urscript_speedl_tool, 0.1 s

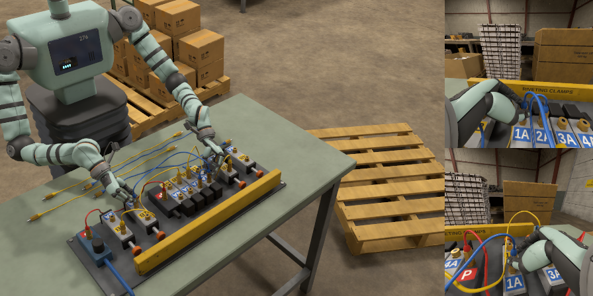R -258 944 913, 69 72 4, 16 -10 -98, 2, tips 17 29 104, 14 49 105, 6 38 52. L -25 943 1039, -27 70 -67, -92 2 39, 2, tips 15 -29 104, 15 -50 105, 5 -38 53. Base. Camera 1036, 1 63 78, 100 -2 0

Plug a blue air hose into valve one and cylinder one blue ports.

speedl(in_tool([0.000, 0.000, 0.000, 0.00, 0.00, 0.00]), a=5) # right
rq_move(255) # right
set_thumb([0.000, 0.000, 0.000]) # right
set_index([0.000, 0.000, 0.000]) # right
set_middle([0.000, 0.000, 0.000]) # right
speedl(in_tool([0.000, 0.000, 0.000, 0.00, 0.00, 0.00]), a=5) # left
rq_move(255) # left
set_thumb([0.000, 0.000, 0.000]) # left
set_index([0.000, 0.000, 0.000]) # left
set_middle([0.000, 0.000, 0.000]) # left
set_base([0.000, 0.000, 0.00])
